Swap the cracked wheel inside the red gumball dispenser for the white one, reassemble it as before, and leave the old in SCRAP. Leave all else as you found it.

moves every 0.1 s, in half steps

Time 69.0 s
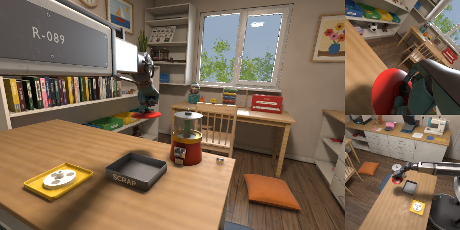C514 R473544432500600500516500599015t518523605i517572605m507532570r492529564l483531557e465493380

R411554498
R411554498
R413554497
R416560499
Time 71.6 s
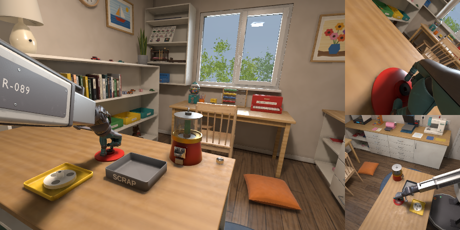C514 R432592431500600500516500599023t517517607i517578605m507533572r492529566l482531558e433533380

R502464500t499499500i499502501m500502511l500501510
R504434499i500499500m499503508r499501506l500501506
R506410501t500502498i500497499m499503506r500502506l500501506
R520398499t500501499i500498500
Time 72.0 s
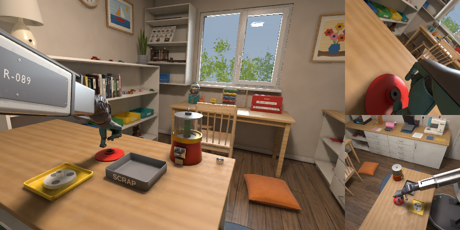C514 R432579431500600500516500599025t516517607i516579605m506536585r491530575l482532567e434522379

R535398500500500502500t500505499i501495499m500500501r500501501l501500502
R558408501501500504500t500501500i500499500m500500501r500500501l500501502
R577422503501500506500t500502499i500498499r499500500
R593436503501500506500t501507498i501493498m500499498r500499497l501500499
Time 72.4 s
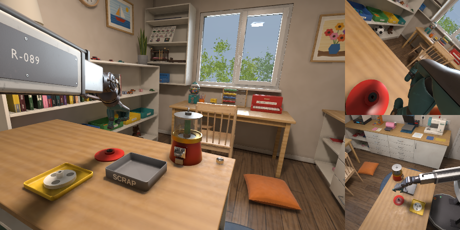C514 R443560431497600501516500599021t516520606i516577605m506536586r491531578l482532570e444506378

R601446504499500506500t500501500i500498500m500501500r500500499l500500501
R605452503500500508500t500499500i500501501m500501501
R605456503501500506500r500500501
R607456502501500506500t500498500
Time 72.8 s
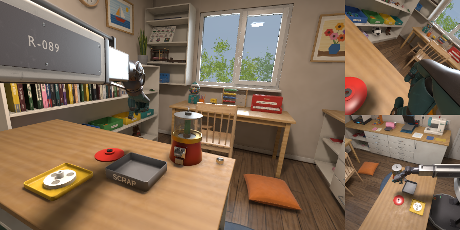C514 R464549432492600501516500599020t516521605i517576605m506536587r491531578l481532570e463497379

R607456502501500506500
R605454503501500506500
R605456503499500506500
R605456503499500506500
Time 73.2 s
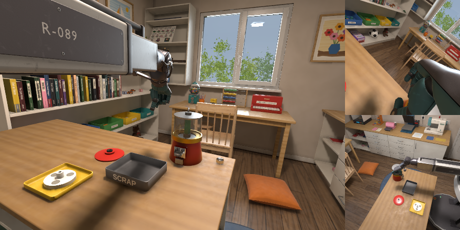C514 R486539432487599502516500599021t516520605i517576605m506537587r491531579l481532571e484489380

R605456503501500506500
R605454503501500506500
R603456503502500508500
R593462503
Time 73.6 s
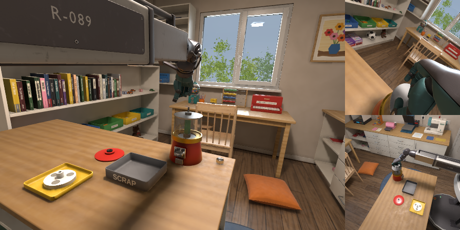C514 R508530433482598503515500599021t516520605i517576605m506537587r491531579l481532571e505482381

R579474503501502504500
R554502502499502504500
R531530501
R513542501500500500500
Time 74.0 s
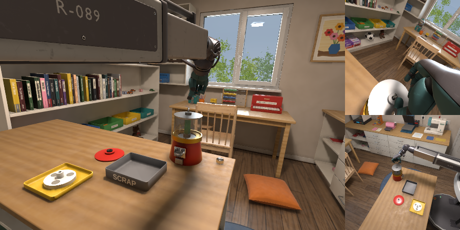C514 R519530433479598503516501599021t516520605i517576605m506537587r491531579l481532571e516482382

R504540501
R500524500
hold
hold
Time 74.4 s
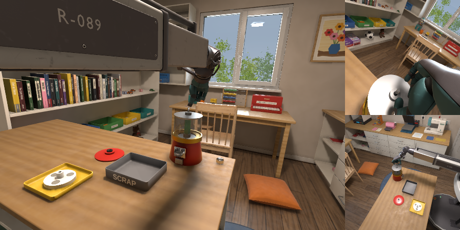C514 R520535433479598503516500599021t516520605i517576605m506537587r491531579l481532571e517486382

R500500502
hold
hold
R500514500
R498528502
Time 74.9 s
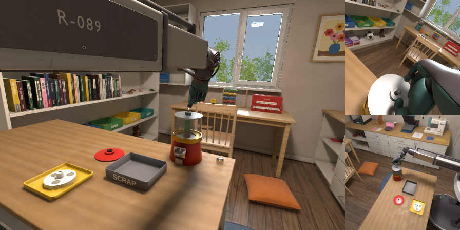C514 R520536433479598503516500599021t516520605i517576605m506537587r491531579l481532571e516487382

R498540502
R500544502t500501499i500498500
R500538500t501505499i501495500
R500524500t501508499i501492500
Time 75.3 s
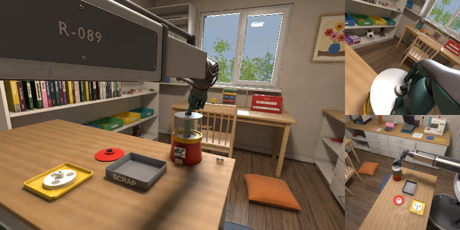C514 R519544433479598503516500599018t517522605i517574605m506537587r491531579l481532571e516494382

R500512500t501510499i501490499
Rt500501499i500498499m500500499r500500499l501500499
Rt500504498i500495497m500498496r500499496l501500497
Rt501508496i502491495l502499496
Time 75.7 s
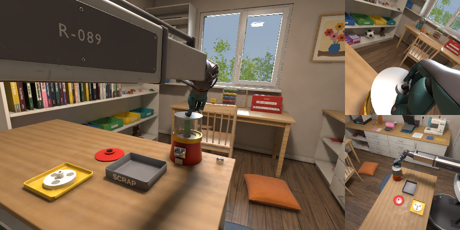C514 R519546433479598503516500599008t517528604i518567604m506536585r491531577l482532569e516496382

Rt501508497m500498496r500499496l502499496
Rt501506498i501494498m500498496r500499496l502500496
Rt500504499i500496499m501498496r500499496l502500496
Rm501499496r500499496l501499496
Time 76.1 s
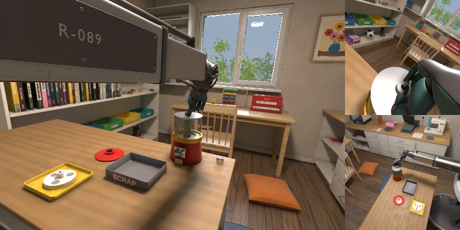C514 R519546433479598503516500599006t518529604i518567604m507533580r492530573l484531563e516496382

Rm500499496r500499496l501499496
Rt500505498i501494498m500499496r500499496l500499496
Rm500499496r500499496
Rm500499496r500499496l500500498
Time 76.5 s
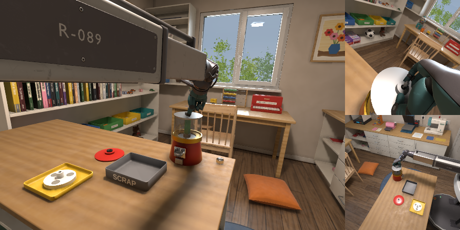C514 R519546433479598503516500599006t518529604i518567605m507532575r492528568l483530559e516496382

Rm500500496r500500496l500501499
hold
R502498500
R502484500m500500498r500500497l501500500
R502466502
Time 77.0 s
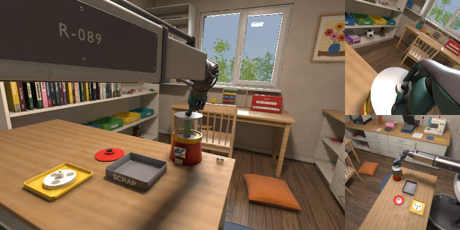C514 R519546433479598503516500599006t517528604i518567605m507532572r492528566l483531557e516495382

R500438500t501507497i501493497
R498418500t501505498i501494498
R493410504t501506498r500501498
R482422510t500507497i501493497
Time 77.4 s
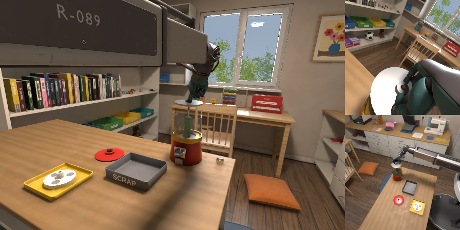C514 R519530434480598503516500599006t518528604i518567605m507532570r492528565l484531557e516482383

R463452519t500509496i501491496
R447486527t501510496i502490496
R433520532t501511495i502489495
R424544536t501513494i502488494
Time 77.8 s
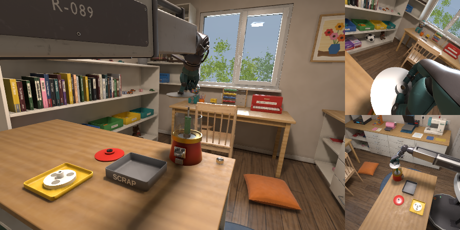C514 R510524438480598503516500599005t517528604i518566605m507532570r492529565l484531557e507478387

R419556539
R421556539
R421556539
R421556539
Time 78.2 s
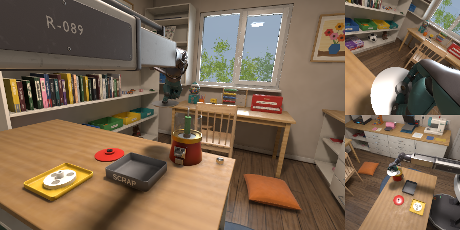C514 R491537447480598503516501599005t517529605i518566605m507532570r492529565l484531557e492488394

R421556539
R420556537
R420554537
R421554539
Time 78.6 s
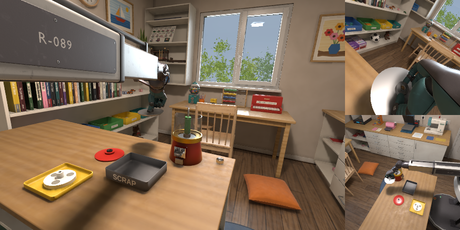C514 R474550455480598503516501599005t517529605i518566605m507532570r492529565l484531557e478499401

R421556539
R423556538
R426560535
R431566532
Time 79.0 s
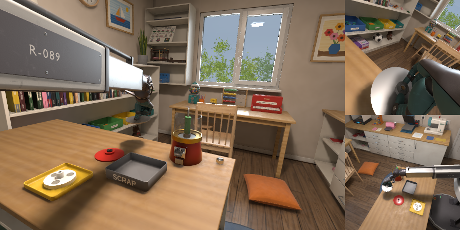C514 R457562463480598503516501599005t517529605i518566605m507532570r492529565l484531557e464509409

R441578528
R452586523
R465592518
R478586511
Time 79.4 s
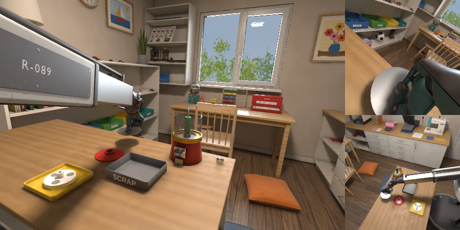C514 R446581468480598503516501599005t517529605i518566605m507532570r492529565l484531557e454525415

R491570504
R498552500
R502534500
R502522500
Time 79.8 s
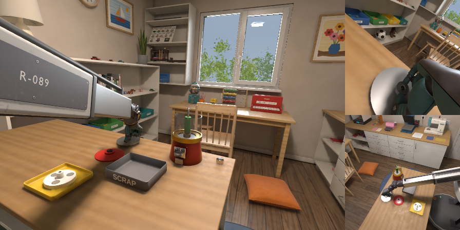C514 R445593469480598503516500599005t517529605i518566605m507532570r492529565l484531557e453536416

R504510499
hold
R502500500
hold
R502502500t501510496i502491496
R502500500t500503499i500497499r500500499l500500501
Rt500499500i500501500r500500499l499500500
Rr499500500l501500500
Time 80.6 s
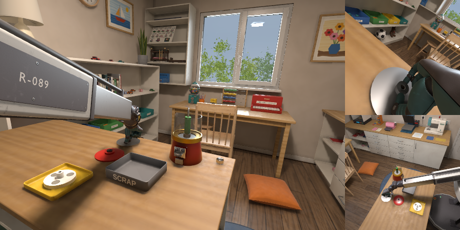C514 R445594469480598503516501599007t518528604i517568605m507532570r493529564l483531556e453538416

Rt500499500i500501500r499500500l501500500
Rt500498500r500500501l501500500
R502498500t500496501i500503500r501500500
Rt499493501i499507500m500501505r500500503l500500503
R502494502t499494501i499508500m500502510r500499505l499500508
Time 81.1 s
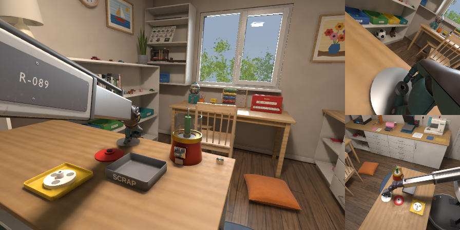C514 R445594469480598503516500599015t517522605i517573605m507532573r493529567l483530558e453537415

R502482502i499505500m500502511r499502509l499500507
R502464500m499503510r499502507l499501509
R502436498m499502507r499502505
R505412497r499501504l500502506
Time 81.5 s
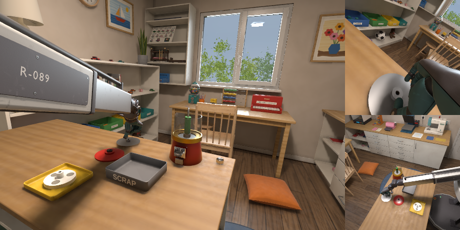C514 R445584469480598503516500599021t517520605i516576605m506535585r491531576l482531567e453531415

R521402491m500501503l500501502
R539402483500500498500l500501502
R561416472499500496500i500499500l500501502
R576430464499500494500
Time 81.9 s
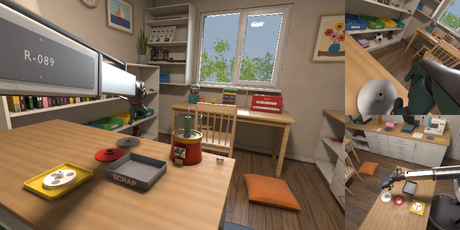C514 R454565464482598503516500599021t517520605i516576605m506536587r491531578l482532570e458513411

R585440460499500494500
R587442460498500492500
R589444457498500492500
R589444457498500492500
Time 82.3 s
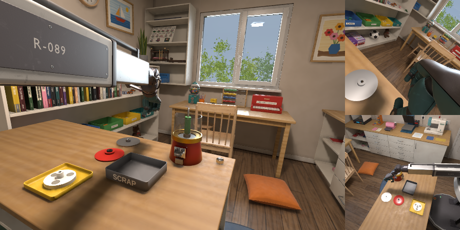C514 R473553455487599502516500599021t517520605i516576605m506536587r491531578l481532570e472502403

R587446460498500492500
R587444460498500492500
R587444460499500494500
R587444460499500494500
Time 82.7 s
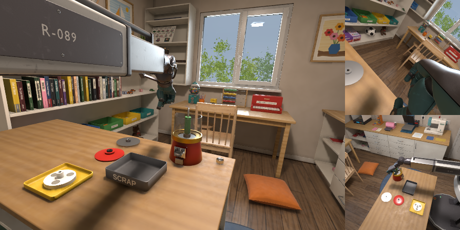C514 R491541447492600502516500599021t517520605i516576605m506536587r491531578l481532570e485492395

R587442460498500492500
R587444458498500492500
R585446460498500492500
R580452463498500492500
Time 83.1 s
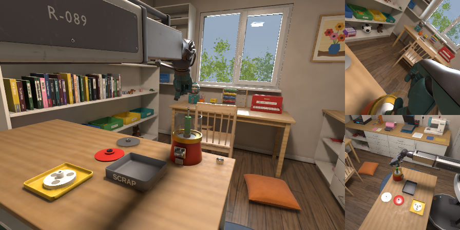C514 R509529438497600501516500599021t517520605i516576605m506536587r491531578l481532570e498481387

R565474471499500494500
R548498479499500496500
R528516487
R511524495
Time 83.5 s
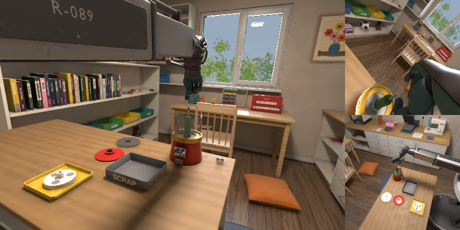C514 R517528434499600501516500599021t517520605i516576605m506536587r491531578l481532570e506479383

R504520499
hold
hold
hold
Rt500499502i500503501m500501501
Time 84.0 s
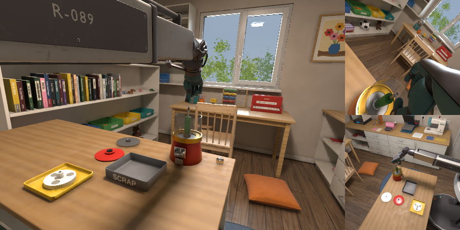C514 R518531434499600500516500599021t517520605i516576605m506536587r491531578l481532570e506482383

Rt501490510i499516504m499511512r500502505l500500502
Rt501474514i499531502m498539527r497520526l498509517
Rt500459508i504546494m498573523r495561536l492538532
Rt497453489i506536491m499576505r496585521l486572519
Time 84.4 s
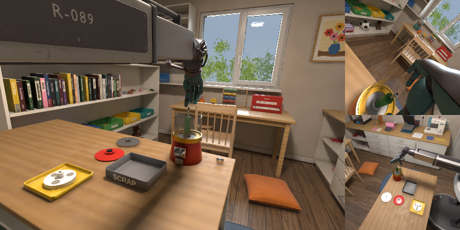C514 R518531434499600500516500599093t517487619i518616606m504589616r487568613l475553597e506482383

Rt496467486i505523491m500554493r498574499l488578492
Rt498482487i502509495m500525492r502541488l495552480
Rm500513494r502517491l499524480
Rr501510493l501509489
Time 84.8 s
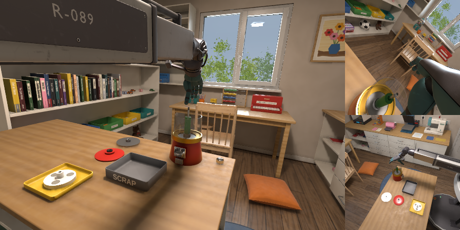C514 R518531434499600500516500599093t515463605i521630599m504630605r488627604l467621581e506481383

hold
R500510500t500503502i500497503m500495505r500497503l502496505
R500524500t500505503i500495505m500494505r500495504l502496505
R502546502500500498500t500505503m500494505r500495505l501496505
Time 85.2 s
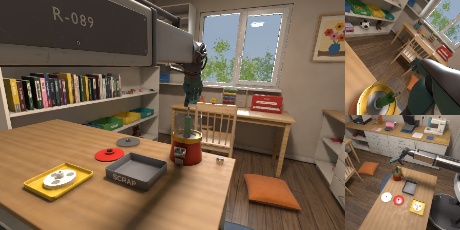C514 R518534434499600500516500599093t515466607i521627603m504627608r488627604l470620582e506484383

R502566502t500505503i500495504r500497502l501499502
R500568502t500505505i500494505m500495504r500495504l501496504
R500552500t500508507i500491507m500492506r500492506l502494507
R500530500t500511507i500490508m500490507r500490508l502492508
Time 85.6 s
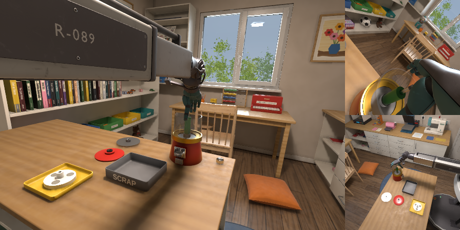C514 R518547434500600500516500599093t515474614i521618609m504620614r488620610l471615588e506494383

R502514500t500512506i500489508m500489507r500490508l501492508
Rt501506504i500496503m500495503r500496503l500496503
Rt501501503i500498501m500500499r500496502l500496503
Rt500501499i500495501m500499499r500497501l500497502
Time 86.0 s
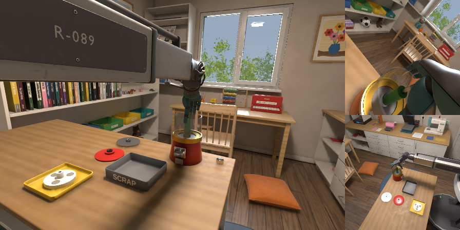C514 R518548434500600501516499599093t516478618i521615613m504616616r488613615l472608594e506496383

Rt499500498i500494502m500498500
Rt500506502i500493503m500496502r500496502l500497502
Rt500508503i500493503m500496502r500496502
Rt500509504i500492504m500496503r500499501l500498502
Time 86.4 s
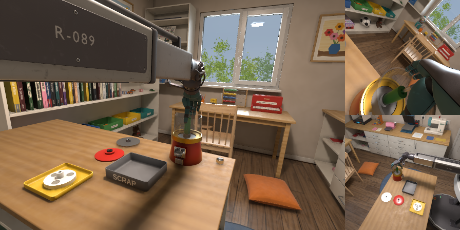C514 R518548434500600501516499599093t515480617i521612614m504613618r488610617l472605596e506496383

Rt500510503i500491504m500495502l500498502
Rt500511503i499489505m500493503r500498501l500497502
R500492500t500513503i499487505m500492503r500496502l500497502
R500476500t501514504r500495502
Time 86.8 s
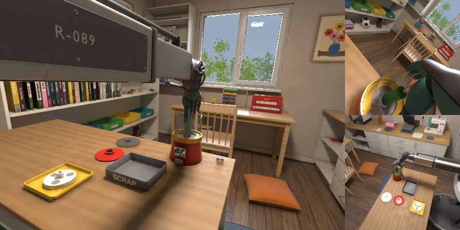C514 R518547434500600501516499599093t516482618i521612615m504612619r488610617l472601598e506495383

R500450498t500515504i499486505
R502420498t499517504r500495502
R502400500t498519505i499486505r500497501
R500392502t497520505m501493502
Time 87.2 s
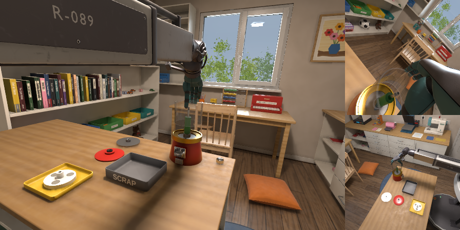C514 R518532433500600500516500599093t516481618i521611615m504611620r487609618l472601599e506483383

R500388500
R498390500
R490404502
R477428507
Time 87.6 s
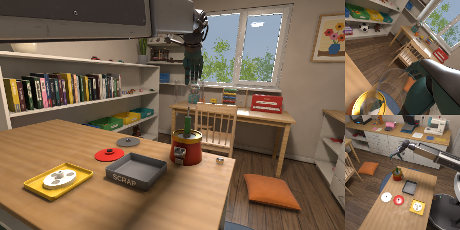C514 R516508434500600500516500599093t515481618i521611615m504611620r487609617l472601599e505464383

R459466511
R440506516
R426538519
R419556523
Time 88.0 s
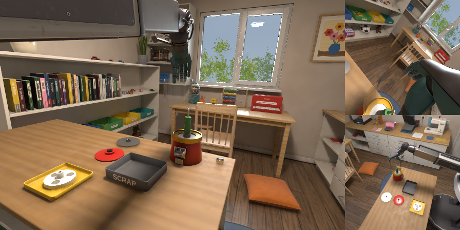C514 R505509437500600500516500599093t515481618i521611615m504611620r487609617l472601599e495463386

R417568521
R417572521
R424576519t499521504r501496501
R432582517
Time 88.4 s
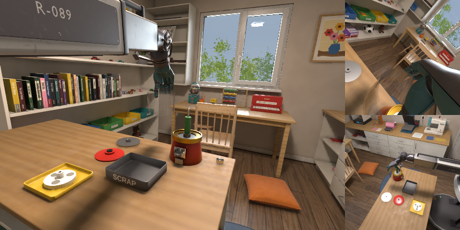C514 R486526441501600500516500599093t515482618i521611615m504612620r487609617l472601599e480476389

R442588515
R450594513t498520504r501497501
R459600511
R471604509
